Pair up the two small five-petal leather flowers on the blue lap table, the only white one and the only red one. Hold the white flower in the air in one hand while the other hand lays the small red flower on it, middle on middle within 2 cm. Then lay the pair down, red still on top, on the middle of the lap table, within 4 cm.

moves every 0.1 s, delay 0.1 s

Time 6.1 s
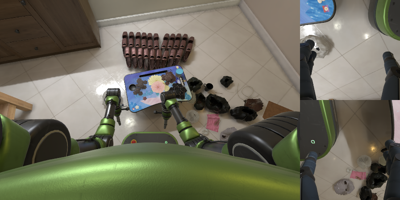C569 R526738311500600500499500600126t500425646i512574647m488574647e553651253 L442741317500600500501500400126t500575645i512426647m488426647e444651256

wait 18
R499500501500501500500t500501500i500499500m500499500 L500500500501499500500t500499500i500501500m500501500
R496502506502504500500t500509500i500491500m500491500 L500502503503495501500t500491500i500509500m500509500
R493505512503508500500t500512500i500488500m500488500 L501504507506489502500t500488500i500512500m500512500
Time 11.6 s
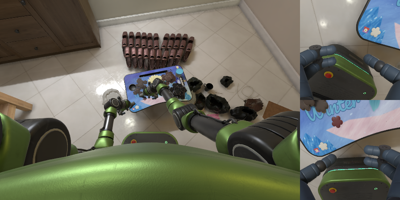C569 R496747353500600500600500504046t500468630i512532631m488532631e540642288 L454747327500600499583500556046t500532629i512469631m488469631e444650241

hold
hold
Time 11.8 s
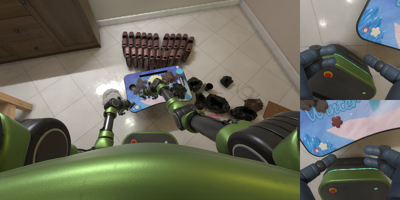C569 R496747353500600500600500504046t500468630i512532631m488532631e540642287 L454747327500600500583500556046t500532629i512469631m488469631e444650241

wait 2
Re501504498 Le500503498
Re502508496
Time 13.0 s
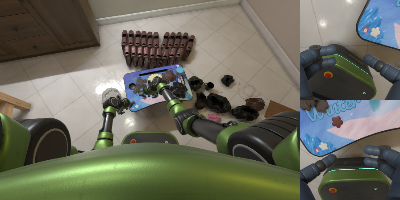C569 R503745345500600500600500504046t500468630i512532631m488532631e549651273 L461746319500600500583500556046t500532629i512469631m488469631e451657229

Re503521492 Le500517494
Re503522492 Le500518494
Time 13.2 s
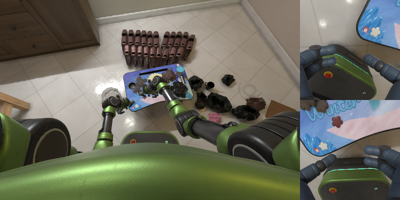C568 R501737354500600500600500504046t500468630i512532631m488532631e547646281 L458737328500600500583500556046t500532629i512469631m488469631e449651237

Re503523492 Le500519494
Re503524493 Le500520494
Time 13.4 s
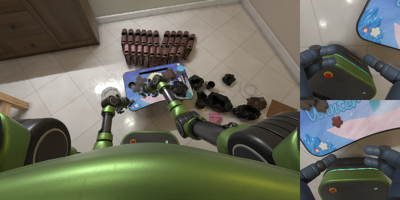C569 R492739352500600500600500504046t500468630i512532631m488532631e539652277 L449739326500600500583500556046t500532629i512469631m488469631e440656234

Re503525493 Le500521494
Re503526493 Le500522495
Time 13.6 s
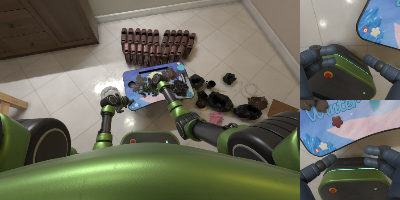C569 R498734352500600500600500503046t500468630i512532631m488532631e545652276 L456734326500600500583500555046t500532629i512469631m488469631e446655234

Re503526494 Le500523495
Re502526495 L500499500e500524495
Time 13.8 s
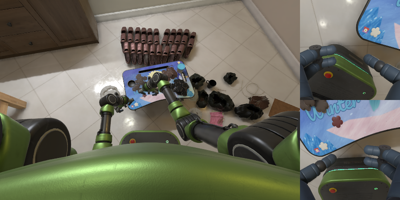C568 R496732353500600500600500504046t500468630i512532631m488532631e543655276 L453732327500600500583500556046t500532629i512469631m488469631e444657234

Re502527495 Le500524496
Re502527496 Le500525496
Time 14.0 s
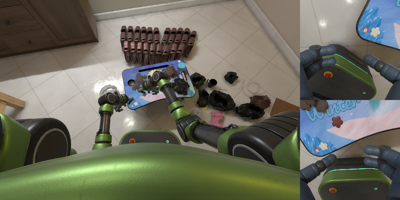C569 R498725353500600500600500504046t500468630i512532631m488532631e547652275 L456725327500600500583500556046t500532629i512469631m488469631e447655232

Re502527497 Le500525497
Re501526498 Le500525498
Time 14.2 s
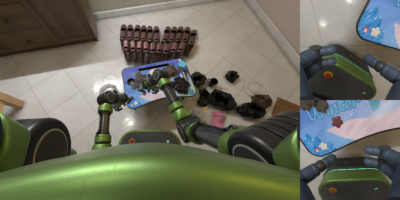C569 R497723352500600500600500505046t500468630i512532631m488532631e546654273 L454723325500600500582500557046t500532629i512469631m488469631e447656230

Re501526498 Le500525498
Re501526499 Le500525499
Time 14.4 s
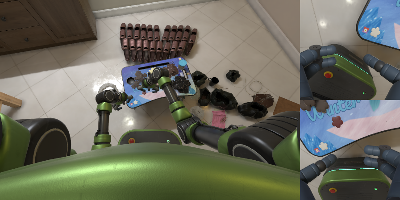C569 R498719350500600500600500504046t500468630i512532631m488532631e546656270 L455719323500600500583500556046t500532629i512469631m488469631e446657228

Re500526500 Le500526500
Re500526500 Le500526500
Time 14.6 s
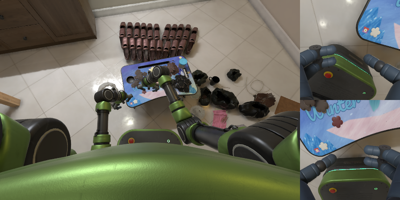C570 R496713350500600500600500504046t500468630i512532631m488532631e545654270 L454713323500600500583500556046t500532629i512469631m488469631e445656228

Re500526501 Le500526501
Re500525501 Le500526502
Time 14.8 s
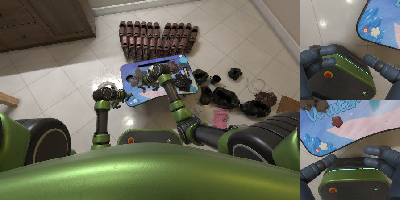C569 R498707350500600500600500503046t500468630i512532631m488532631e546653270 L455707325500600500583500555046t500532629i512469631m488469631e446654229

Re499525502 Le500526502
Re499525503 Le500526503
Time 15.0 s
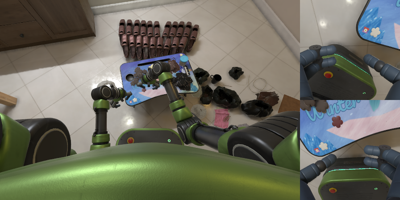C569 R500704353500600500600500504046t500468630i512532631m488532631e548654274 L457703327500600500583500556046t500532629i512469631m488469631e448655231

Re499525503 Le500526504
Re499524504 Le500526505
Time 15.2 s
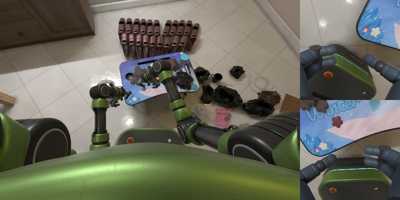C569 R497699351500600500600500505046t500468630i512532631m488532631e546654272 L454699325500600500582500557046t500532629i512469631m488469631e446656230

Re499524504 Le500526505
Re498524505 Le500526506
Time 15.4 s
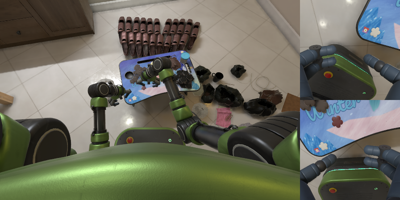C569 R497695352500600500600500503046t500468630i512532631m488532631e544654273 L454695326500600500584500555046t500532629i512469631m488469631e444656232

Re498524505 Le500527507
Re498524506 Le499527508
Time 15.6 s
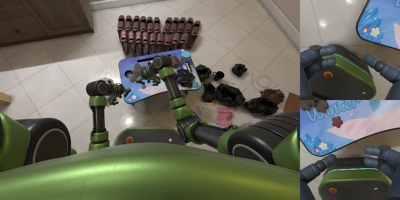C569 R497691351500600500600500503046t500468630i512532631m488532631e544653273 L454690325500600500583500555046t500532629i512469631m488469631e444656232

Re498524506 Le499527509
Re498523507 Le499527509
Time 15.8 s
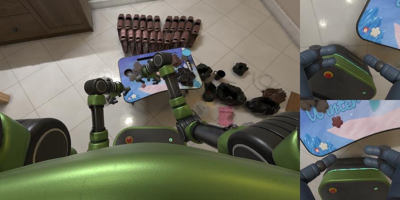C569 R502688351500600500600500503046t500468630i512532631m488532631e549655273 L459688325500600500583500555046t500532629i512469631m488469631e449659233

Re497523507 Le499527510
Re497523508 Le499527511
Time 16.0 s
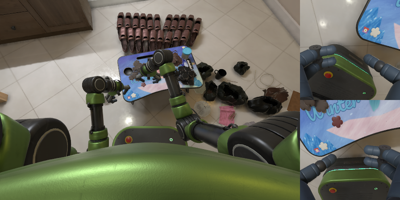C569 R497680349500600500600500503046t500468630i512532631m488532631e544651273 L454680323500600500583500555046t500532629i512469631m488469631e445655233

Re497523508 Le499527512
Re497522509 Le499527513
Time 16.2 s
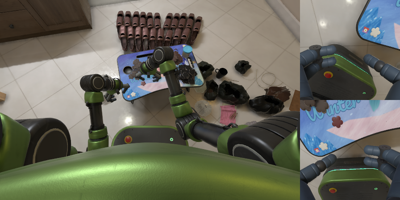C569 R497677350500600500600500505046t500468630i512532631m488532631e544652276 L455677323500600500583500556046t500532629i512469631m488469631e445657235

Re497522509 Le499527514
Re497522510 Le499527515
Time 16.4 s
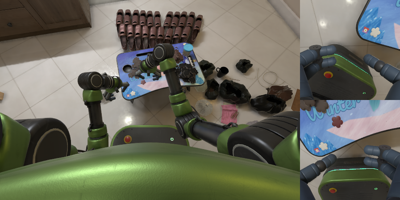C569 R497671351500600500600500504046t500468630i512532631m488532631e543650278 L454671325500600500583500556046t500532629i512469631m488469631e445655239

Re497521510 Le499527516
Re497519509 Le499524515
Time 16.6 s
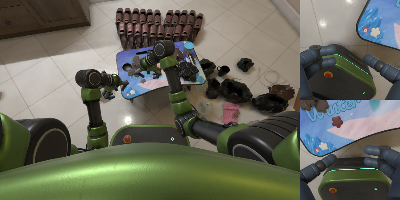C569 R500672348500600500600500504046t500468630i512532631m488532631e545655277 L457672322500600500583500556046t500532629i512469631m488469631e447661239

Re497516509 Le499521514
Re497514508 Le499518512
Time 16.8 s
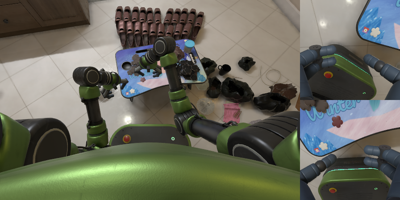C569 R496665348500600500600500503046t500468630i512532631m488532631e540651278 L453665322500600500584500555046t500532629i512469631m488469631e443658242

Re498513507 Le499516512
Re498512507 Le499515511
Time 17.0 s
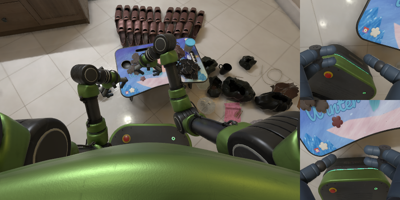C569 R500663348500600500600500505046t500468630i512532631m488532631e545652280 L458663322500600500583500556046t500532629i512469631m488469631e448659244

R501500499e498511506 Le499514510
Re498510505 Le499512509
